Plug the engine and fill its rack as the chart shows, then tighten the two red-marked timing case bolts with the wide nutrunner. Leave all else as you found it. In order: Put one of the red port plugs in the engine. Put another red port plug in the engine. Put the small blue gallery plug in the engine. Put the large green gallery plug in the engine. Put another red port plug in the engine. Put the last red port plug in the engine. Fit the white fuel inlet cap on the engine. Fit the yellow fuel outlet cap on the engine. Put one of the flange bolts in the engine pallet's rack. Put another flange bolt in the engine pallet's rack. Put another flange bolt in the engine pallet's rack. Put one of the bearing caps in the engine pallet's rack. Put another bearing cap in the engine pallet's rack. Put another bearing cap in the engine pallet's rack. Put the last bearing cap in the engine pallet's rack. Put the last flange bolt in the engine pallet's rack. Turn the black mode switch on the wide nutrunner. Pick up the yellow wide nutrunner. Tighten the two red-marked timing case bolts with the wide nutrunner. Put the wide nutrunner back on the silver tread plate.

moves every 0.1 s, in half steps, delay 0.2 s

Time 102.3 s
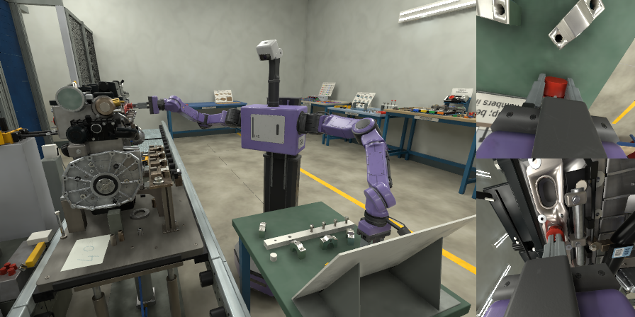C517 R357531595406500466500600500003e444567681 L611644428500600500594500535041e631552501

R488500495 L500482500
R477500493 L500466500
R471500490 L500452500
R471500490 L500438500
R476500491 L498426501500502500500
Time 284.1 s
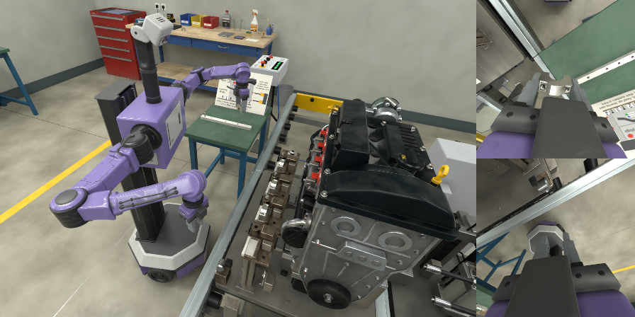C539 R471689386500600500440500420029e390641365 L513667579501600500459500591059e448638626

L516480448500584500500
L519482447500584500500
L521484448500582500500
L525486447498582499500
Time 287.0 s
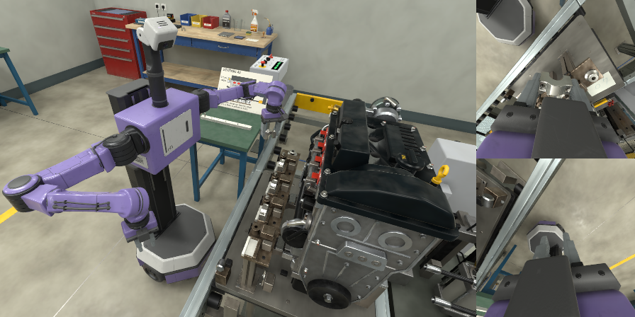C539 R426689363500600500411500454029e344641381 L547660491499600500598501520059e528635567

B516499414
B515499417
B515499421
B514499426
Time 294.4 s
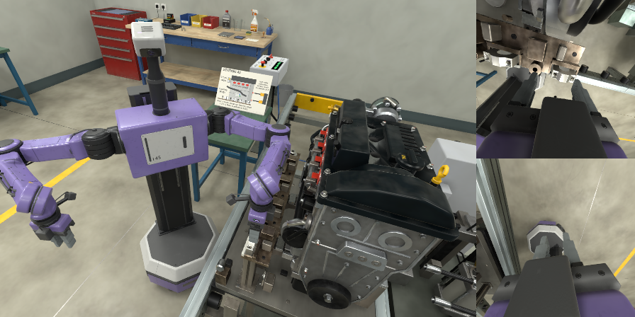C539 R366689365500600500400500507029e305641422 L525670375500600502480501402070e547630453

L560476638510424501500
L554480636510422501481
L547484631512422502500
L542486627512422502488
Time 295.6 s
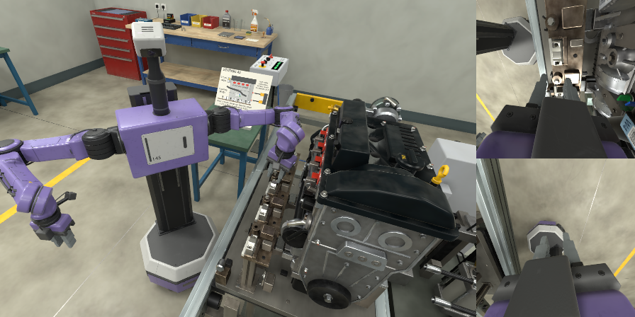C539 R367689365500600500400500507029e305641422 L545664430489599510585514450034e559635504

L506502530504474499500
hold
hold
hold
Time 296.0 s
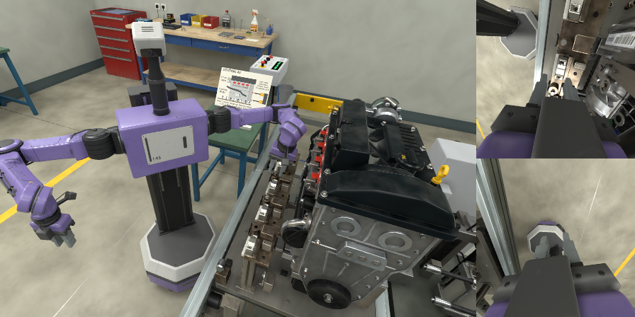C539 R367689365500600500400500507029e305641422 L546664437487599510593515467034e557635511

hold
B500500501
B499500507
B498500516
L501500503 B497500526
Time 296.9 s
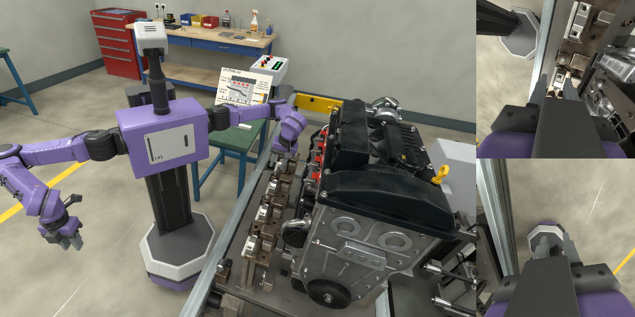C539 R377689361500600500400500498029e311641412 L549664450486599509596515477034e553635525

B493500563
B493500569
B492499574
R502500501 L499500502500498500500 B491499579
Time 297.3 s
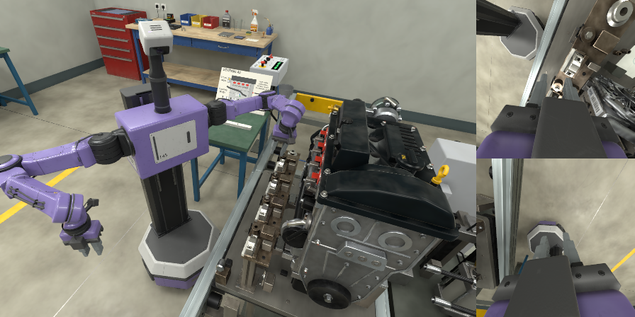C539 R395689358500600500401500483029e320641400 L551664472485599507598515492034e546636543

B491499582
B491499584
B490499586
B490499587
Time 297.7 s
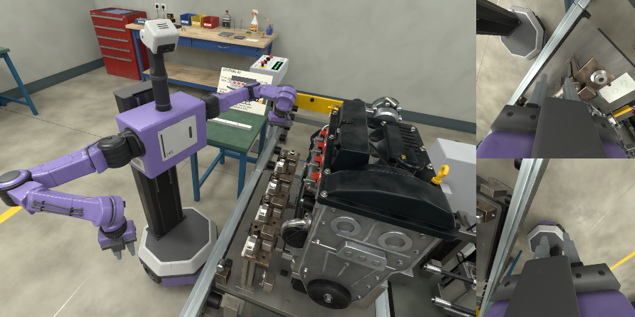C539 R422689358500600500408500461029e338641382 L548664504484599503598515515034e527636572

B490499587
B491499587
B491499585
B491499582
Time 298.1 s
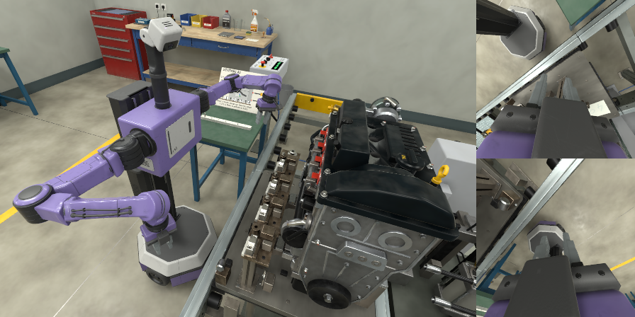C539 R451689364500600500420500439029e364641368 L537664538484599499591515539034e499636598

B491499577
B492499573
B492499568
R501500498 B493500562
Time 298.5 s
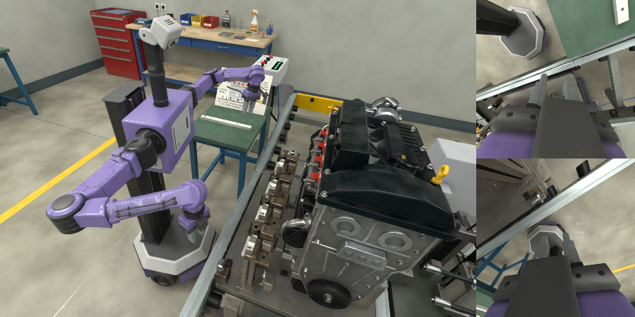C539 R478689379500600500439500421029e396641359 L516664568484599495578515561034e461636618

L501500498 B494500555
B495500549
L503500499 B495500542
R498500499 B496500533
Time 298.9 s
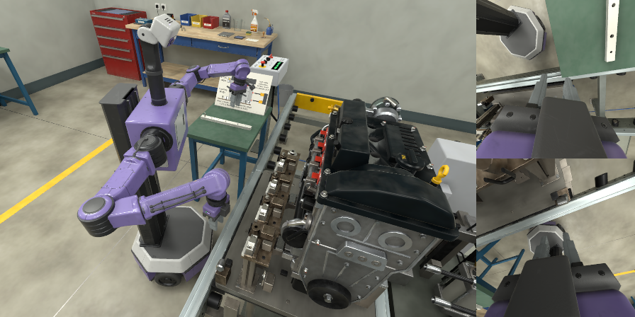C539 R491689390500600500451500413029e411641358 L501664583485599493568515572034e442636624

B497500524
L501500498 B499500515
R499500497 L503500497500502500500 B500500507
hold
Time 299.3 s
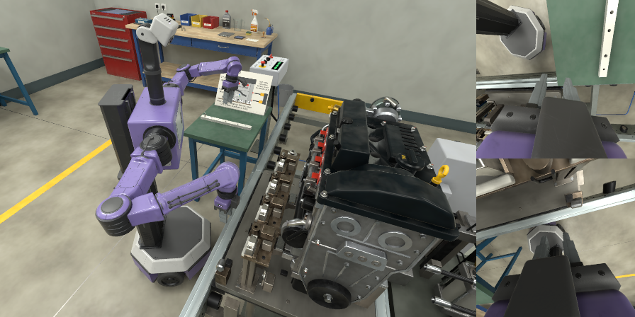C539 R498689397500600500459500409029e424641359 L491664591486599491561515578034e425636626

hold
hold
hold
hold
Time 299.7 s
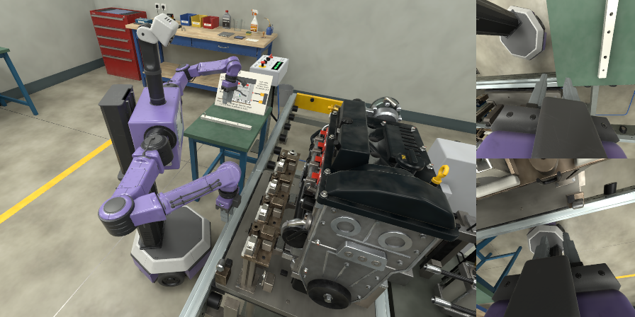C539 R499689397500600500460500409029e424641359 L491664591486599492561515577034e425636626

hold
L496502505500494500500
L491502514501484503500
L480506527501470503500
L473508541501456504500
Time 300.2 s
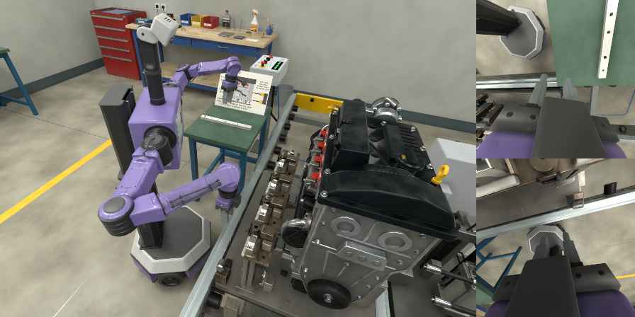C539 R499689397500600500459500409029e424641359 L491665591486599491559515579034e424636626

L464514555502442507500
L457518563501432509500
L453522568503424510500
L452526570503422510500
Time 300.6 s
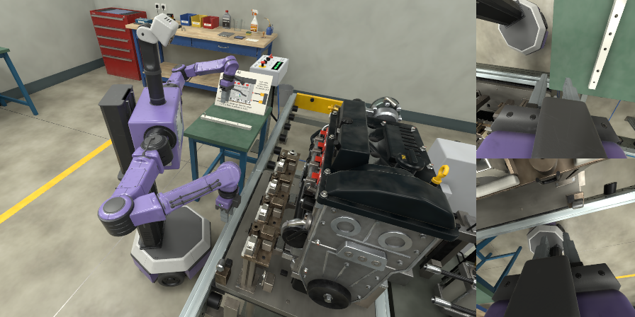C539 R499689397500600500459500409029e424641359 L486666599486598488535516592034e416637627

L451530572503420510500
L453532573503422510500
L453536574503422510500
L453540573503422510500
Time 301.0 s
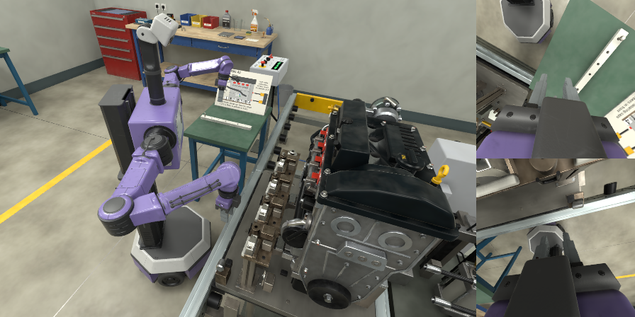C539 R499689397500600500459500409029e424641359 L478671610487598483493516598034e405639625

L453544573503420510500
L451548572503420510500
L453552574503420510500e442516479
L453556574503422510500
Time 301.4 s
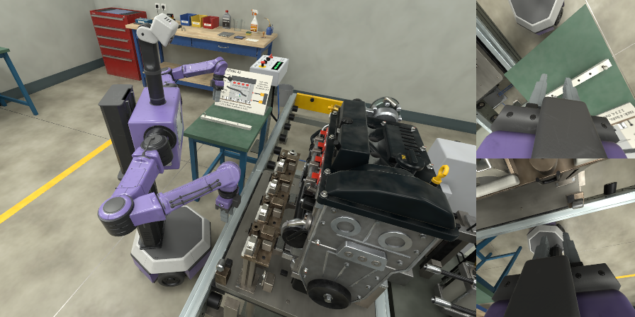C539 R499689397500600500459500409029e424641359 L471677621490597479451514586034e395642623

L453560574503422510500
L453562573503422510500
L453566573504420508500
L453570574503420510500
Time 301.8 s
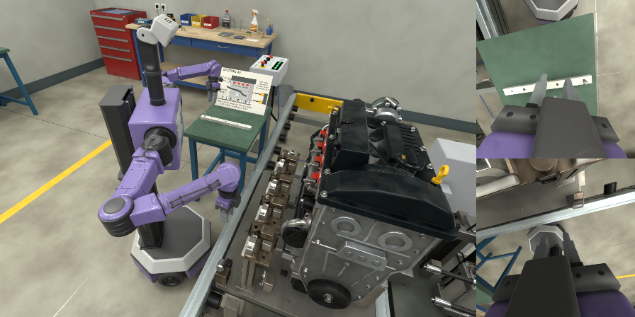C539 R499689397500600500459500409029e424642359 L464686633495597477419509558034e388645619

L453574574503420510500
L453578574503422510500
L456574569504428508500
L462568561504436508500
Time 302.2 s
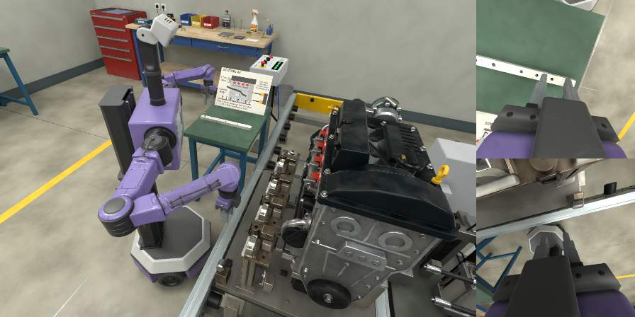C539 R499689397500600500459500409029e424642359 L456698644500597477402504518034e383650617

L471552547504450506500
L480538533502464505500
L489522519
L494512511
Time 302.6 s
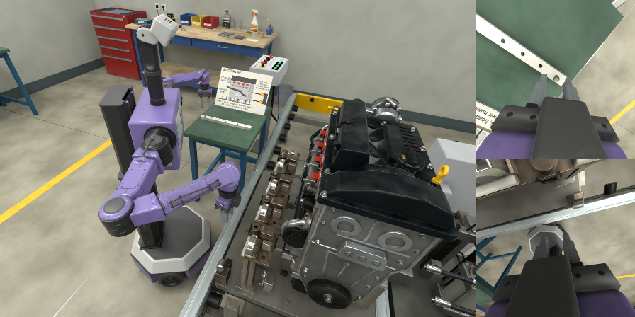C539 R499689397500600500459500409029e424642359 L451707653503598479401501488034e382654615

hold
hold
hold
L500516500
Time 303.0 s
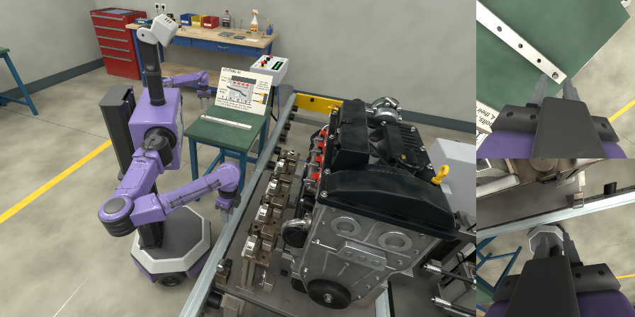C539 R499689397500600500459500409029e424642359 L450709654503598479401500484034e382655615

L498534499
L498552499
L498560499
L500552500
L500540500
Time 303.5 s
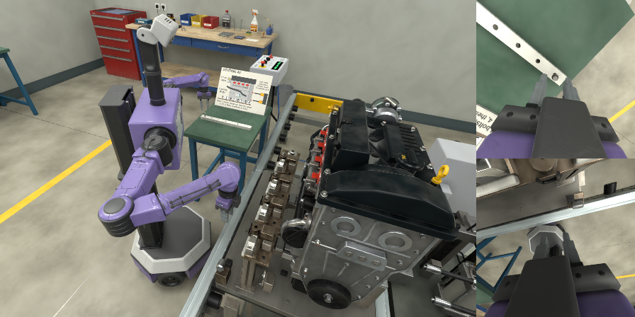C539 R499689397500600500459500409029e424642359 L450714654503598479401500484034e382657614

hold
hold
hold
hold
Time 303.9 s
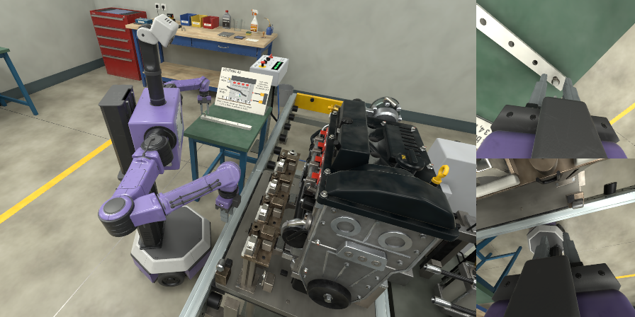C539 R499689397500600500459500409029e424642359 L450720654503598479401500484034e382658614

L500500500500498500466
hold
hold
hold
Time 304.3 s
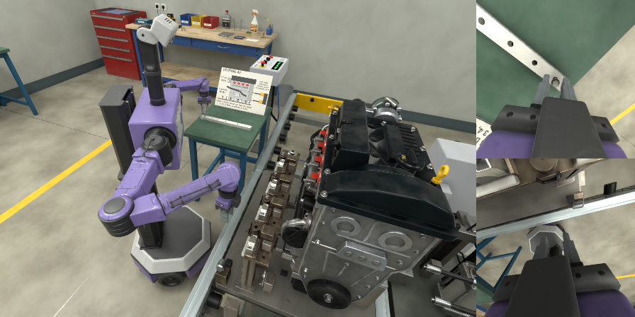C539 R499689397500600500459500409029e424642359 L450720654503598479401500483016e382658614

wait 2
L500488500
L501470498
L503442497
L505420493
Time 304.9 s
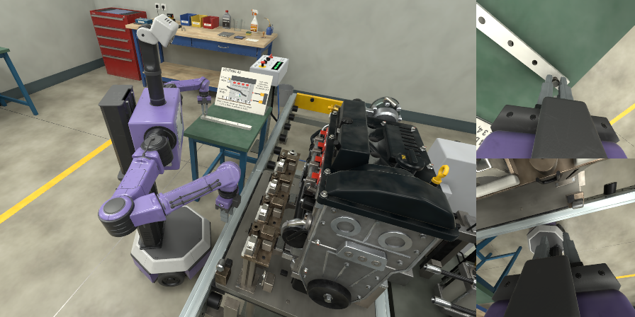C539 R499689397500600500459500409029e424642359 L450719654503598479401500483016e382658614

L516404478500498500500
L532398458500496500500
L552400429500492500500
L569404408497488501500
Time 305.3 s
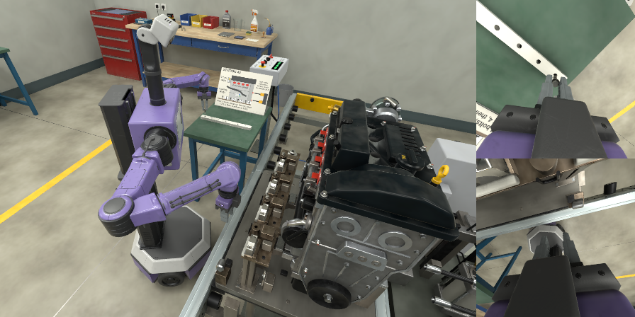C539 R499689397500600500459500409029e424642359 L451709653504598480402500483016e381655614

L578408392497486501500
L582408382497484501500
L583410379498484499500
L583410379498484499500
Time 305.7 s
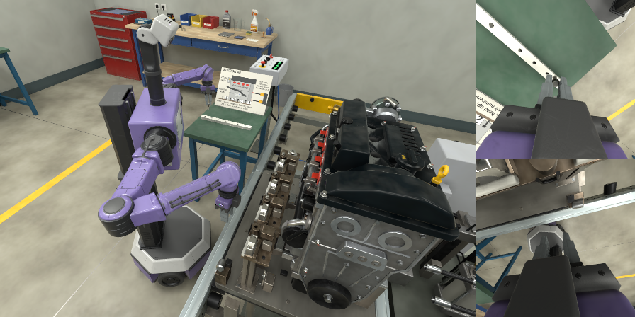C539 R499689397500600500459500409029e424642359 L460694641505598480403500477016e383653616

L584412377498482499500
L584414377498480499500
L588416376500480500500
L589418379500478500500
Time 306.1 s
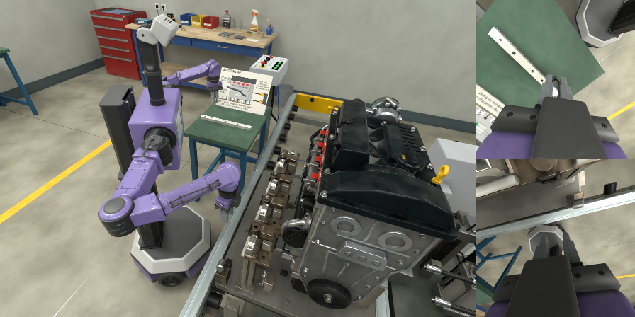C539 R499689397500600500459500409029e424642359 L475678620507598480405500468016e394652621

L596424379498478499500
L601430381498476499500
L604440386498476499500
L603450394498478499500
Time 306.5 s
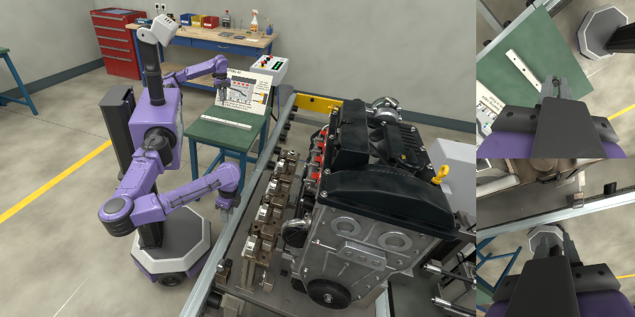C539 R499689397500600500459500409029e424642359 L489666601509598482410500457016e411643626

L588462412499482497500
L568474433499486497500
L542486460
hold
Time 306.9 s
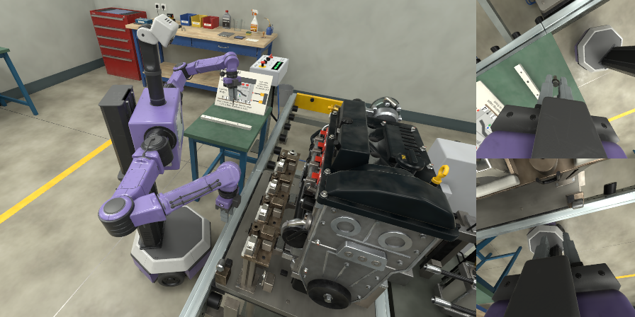C539 R499689397500600500459500409029e424642359 L504658586510598483415500447016e426630626

hold
hold
hold
hold
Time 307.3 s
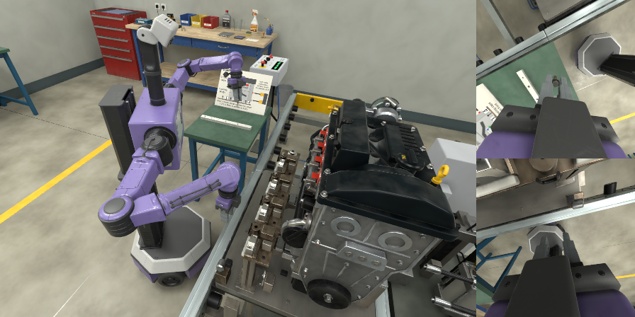C539 R499689397500600500459500409029e424642359 L508657582512598483417500445016e429628625

B500500495
B500500486
B500500474
R499500497 L501498498 B500500463
L501498496 B500500453
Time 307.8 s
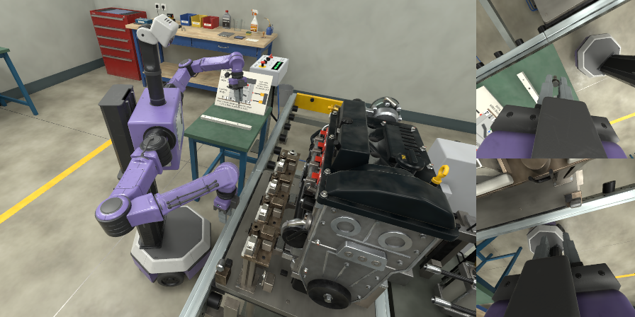C539 R495689394500600500456500410029e420642359 L511657579511598482415500448016e433628624

B500500444
R498500499 B500500437
R498500499 L501500498 B500500430
B500500425
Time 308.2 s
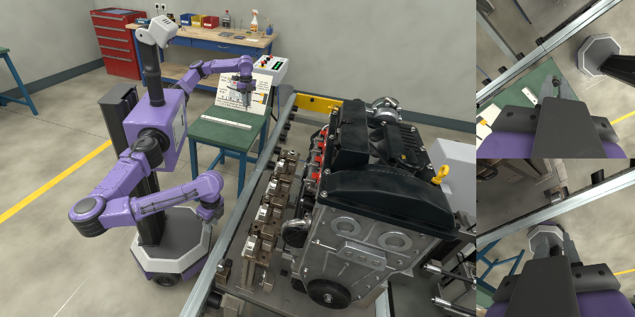C539 R479689382500600500443500418029e399642359 L524657562508598481408500461016e454627619

L501500498 B500500420
R498500499 B500500417
R498500499 B500500415
B500500416
